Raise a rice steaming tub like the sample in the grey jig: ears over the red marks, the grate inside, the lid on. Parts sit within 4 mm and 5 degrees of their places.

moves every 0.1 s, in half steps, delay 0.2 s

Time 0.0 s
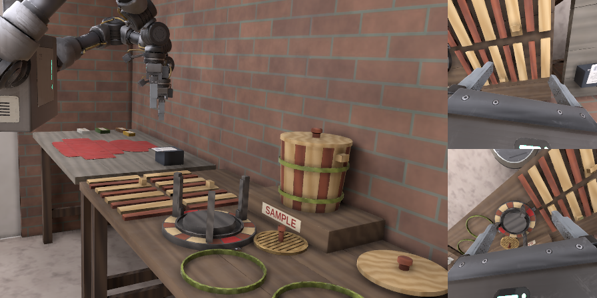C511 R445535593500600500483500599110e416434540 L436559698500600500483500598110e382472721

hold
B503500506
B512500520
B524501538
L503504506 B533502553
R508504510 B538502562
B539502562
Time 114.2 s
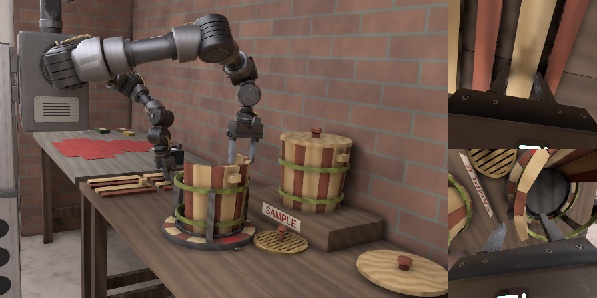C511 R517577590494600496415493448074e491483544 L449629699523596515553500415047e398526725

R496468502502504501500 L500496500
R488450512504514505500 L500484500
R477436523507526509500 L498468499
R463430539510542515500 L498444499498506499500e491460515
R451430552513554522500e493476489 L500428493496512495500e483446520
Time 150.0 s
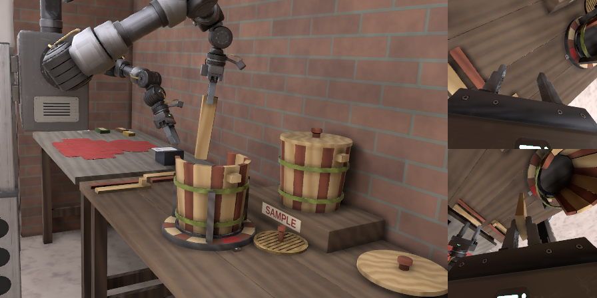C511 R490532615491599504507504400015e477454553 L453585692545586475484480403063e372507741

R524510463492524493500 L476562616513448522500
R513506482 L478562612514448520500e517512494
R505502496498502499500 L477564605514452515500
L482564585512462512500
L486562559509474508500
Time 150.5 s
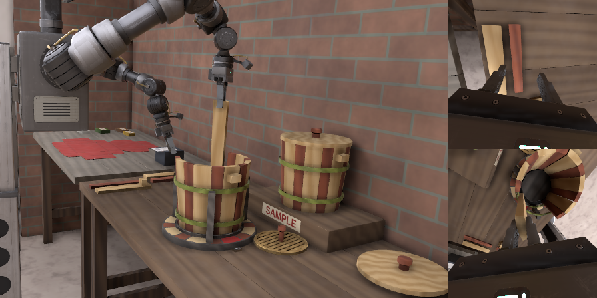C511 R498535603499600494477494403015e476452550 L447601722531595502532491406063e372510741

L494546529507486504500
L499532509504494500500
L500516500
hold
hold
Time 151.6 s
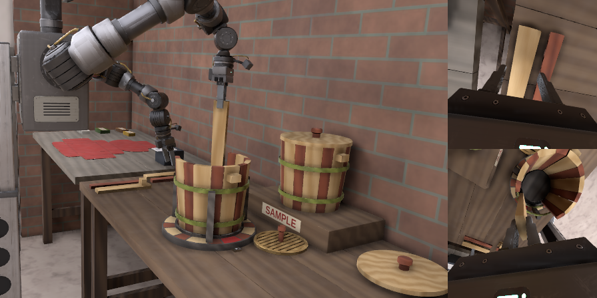C511 R498535603499600493478493403015e475452551 L444615736524596515552500415063e376517739

hold
hold
R501506498
R502514497
R505532496
R506550497502502501500
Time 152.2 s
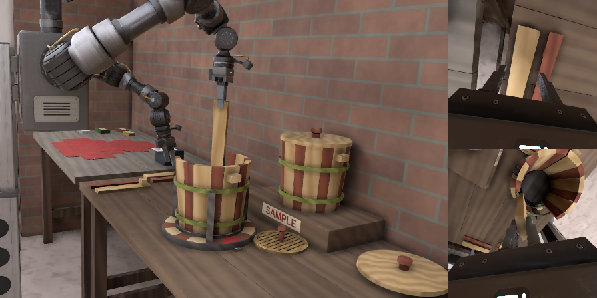C511 R498535603499600493478493403015e476452551 L444615736524596515552500415063e376517739

R506572497
R505586496
R502588497 L498504499
R499582497 L497512498
R500568500e515538509 L493526496
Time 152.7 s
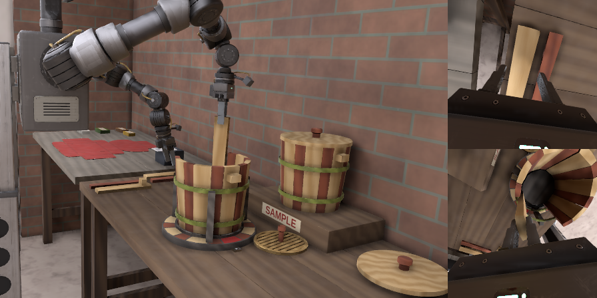C511 R500550602498600494477494403015e482461550 L444615736524596515552500415063e376517739

R500556500 L491538495
R502544501 L490542494
R502538501 L490542494
R504536500 L493536496
R503534499 L495530497
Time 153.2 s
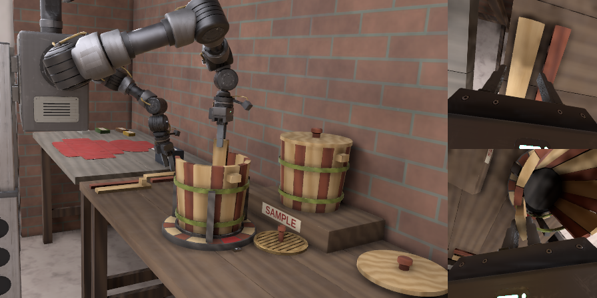C511 R500568602498600494477494403015e486471552 L442623735524596515552500415063e376522738

R500530500 L498520499
R500522500 L498512499
R500514500
R500508500
hold
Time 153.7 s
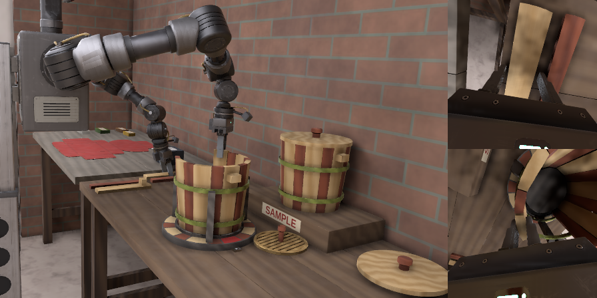C511 R501576602498600494477494403015e488477553 L442629734524596515552500415063e377526737

L500500500
hold
hold
R501500498500500500540 L500500500500500500460
R501500498500500500540 L500500500500500500460
R501500498500500500540 L500500500500500500460
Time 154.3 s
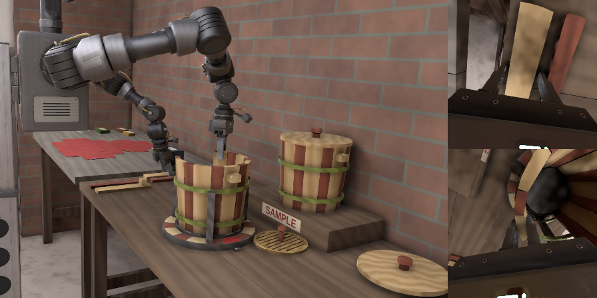C511 R501577603498600494477494403015e488478554 L441630734524596515552500415063e377526737

R500500500500500500540
R500498500500500500540 L501498498500500500460
R500496500500500500540 L500498500500500500490
R498480499500498500540 L500496500500500500490
R496464502503496502536 L498492499500500500490
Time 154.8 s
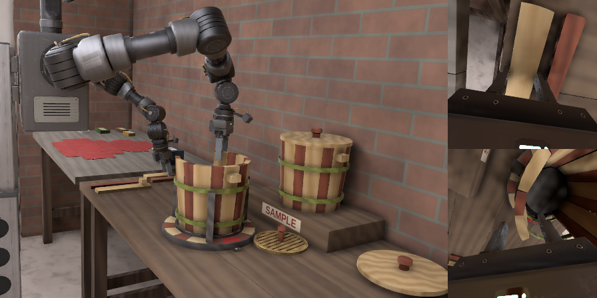C511 R501577602498600494477494403067e488478554 L441630734524596515552500415049e377526737

R490444513509486508500 L498478499e500480504
R483432520515472514500 L497460501
R476426532527458518500 L502436492497506498500
R469426540536448521500e494470459 L504422477493514496500
R465428547541442522500 L514418445490526489500
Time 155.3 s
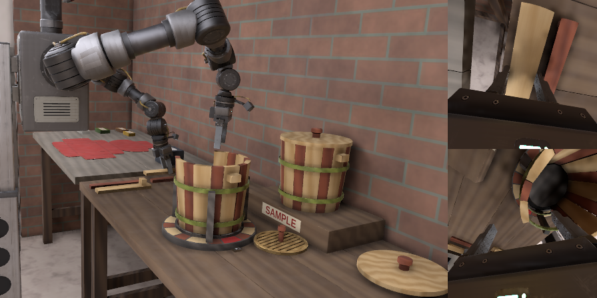C511 R499564606492600501491501400110e487472550 L441624734524596514552500414049e376523738

R464430549544442519500 L523424418488538486500
R460438555548444517500 L532432396483546481500
R460446560550446513500 L536436384484550476500
R456462562550450509500 L537438378484552472500e491488504
R458472559547458507500 L536436380486550469500
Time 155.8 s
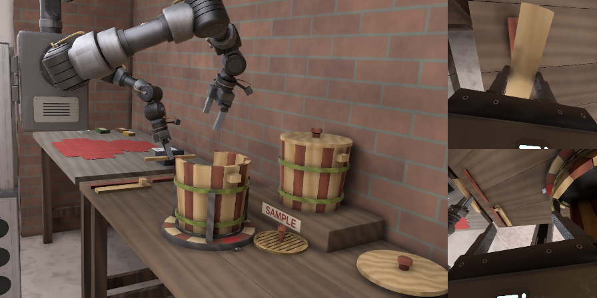C511 R489546619468590529537540416110e486468540 L446604715537593495523485404049e370514741

R466482545536470505500 L535436379488548465500
R481488528524482503500 L536434377490548462500
R490494513511490502500 L536434377489546459500
L536434380492542455500
L535434379494540455500e524522491
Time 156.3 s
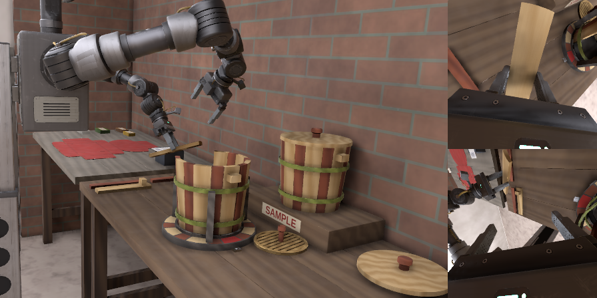C511 R481540631453577544556564447110e489474538 L455588684554577466474477406049e369513742

R500500500500502500500 L534434380495536453500e534524485
L532436387496532451500e535530484
L529442401497526454500
L520456426497520466500
L512474456498512480500
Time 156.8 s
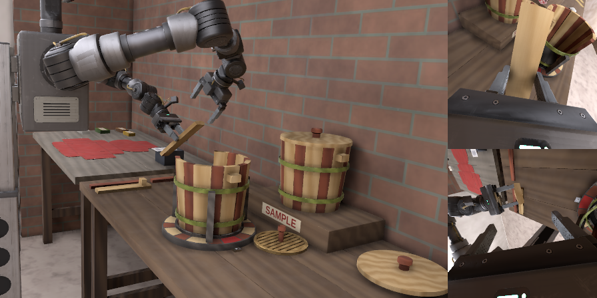C511 R481540631453576544556565448110e489475538 L464571653565550443438492422049e376519739

L505486480499506490500
L501496494
hold
hold
hold
hold
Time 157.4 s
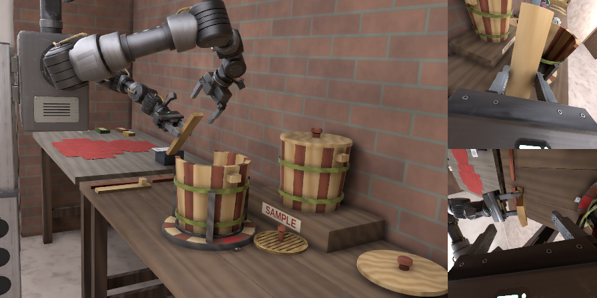C511 R481540631453576544556564448110e489475538 L466566645566541437431500427049e381524736

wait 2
R495506504500500500460
R490514508500500500460
R482528515500500500460
R478536522500500500460
R478534522500500500460
R483526518500500500460
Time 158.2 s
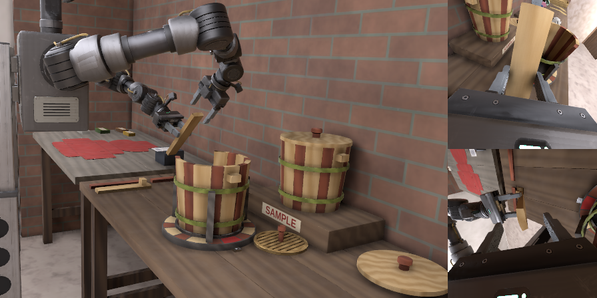C511 R478545633453577544556564447073e490476539 L466566645566541437431500427049e381524736

R489514507502500501460 L498500499
R495506501503500499463 L498500499
hold
R501498498500500500500
hold
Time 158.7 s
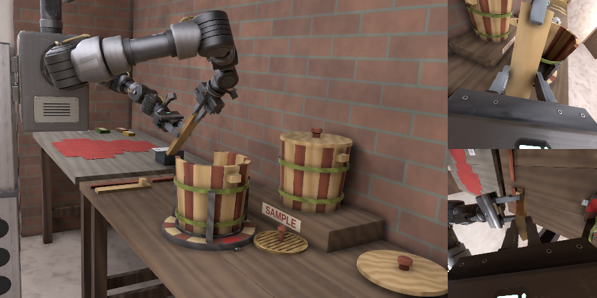C511 R475549636453576545556565448016e491480542 L466566645566541437431500427049e381524736

hold
R500500500
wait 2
L499500502500500500514
L496500502
hold
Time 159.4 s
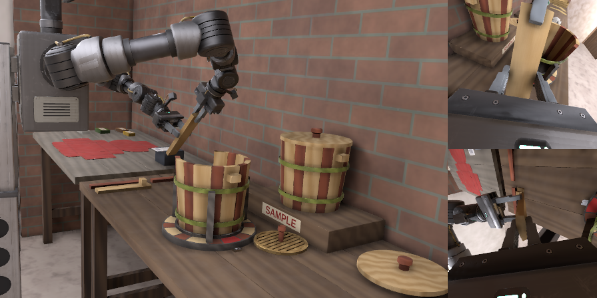C511 R475549636453576544556565448016e491480542 L466566645566541437431500427049e381524736

L497498501
hold
R499496497498500499500 L495496504
R497488489497498494500 L484494516499498502500
R492478479493494484500 L468494527500496507500
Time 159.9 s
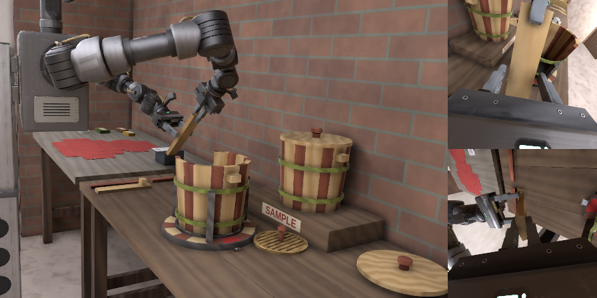C511 R475549636453576544556565448016e491480542 L466566645566541437431500427063e380524736

R484458456487488471500 L444508539499490521500
R477438433480480460500e451384492 L428526550499484537500
R474434410474474450500e432366490 L415548557500474551500
R474442394469468447500 L408566557501466561500
R481462379470466449500 L405576558503460565500e487458506
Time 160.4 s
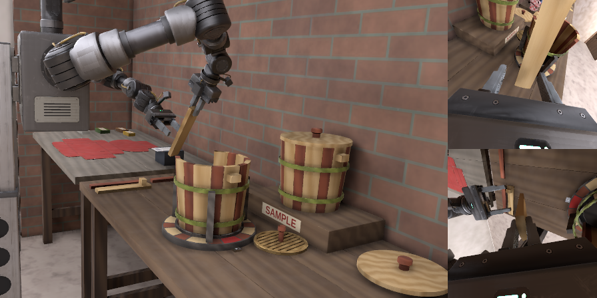C511 R473542627465588534571548448016e485465541 L456568653564550442437490423063e371519741

R489478373470464457500 L407576559506456564500
R499496376475466467500 L407576559509452563500
R506508387479472476500 L407574559512448558500
R507514418488480486500e485484466 L406572561517446554500
R506512450492486493500 L405572562519444551500
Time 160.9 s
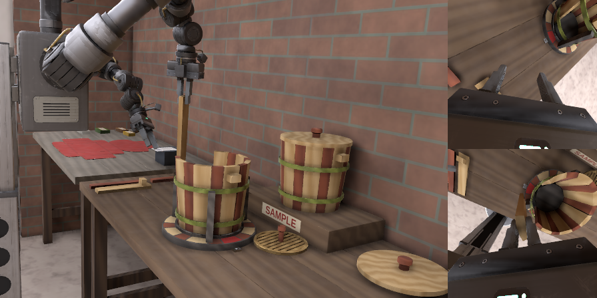C511 R468533598500600505594502467016e468441534 L431586669545582464481469407063e366510743

R503506479 L405572562522442545500e555494486
R501502494 L410572558522444541500e559502479
L428570548521456531500e553520478
L448566532517470522500
L471552518509482512500
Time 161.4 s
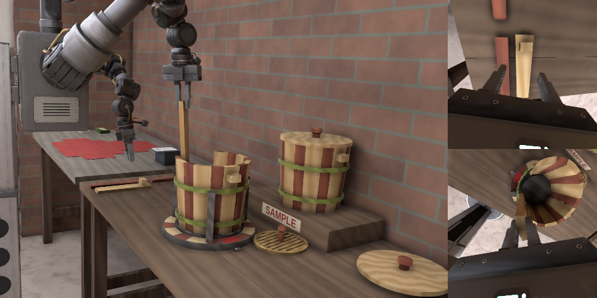C511 R470535585507600499597493477015e466439528 L407604685516599494539488409063e376508740

L489534507
L498518503502498501500
L500506500
hold
hold
